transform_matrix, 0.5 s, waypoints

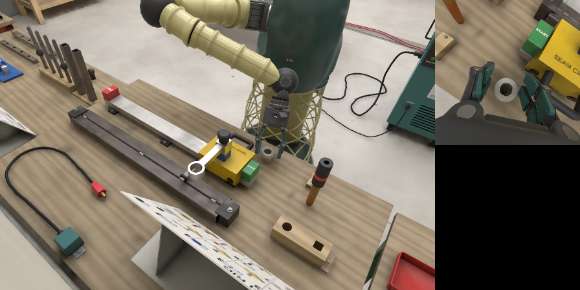R 691 31 907, 55 3 -84, 5 -100 0, 61. Base. Camera 1385 93 1611, -66 -24 -71, -35 94 1
matrix: 0.836 0.048 0.547 0.691 0.039 -0.999 0.029 0.031 0.547 -0.003 -0.837 0.907; gripper: 0.061
base: 0.000 0.000 0.000

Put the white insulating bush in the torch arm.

matrix: 0.836 0.048 0.547 0.692 0.039 -0.999 0.029 0.029 0.547 -0.003 -0.837 0.908; gripper: 0.034
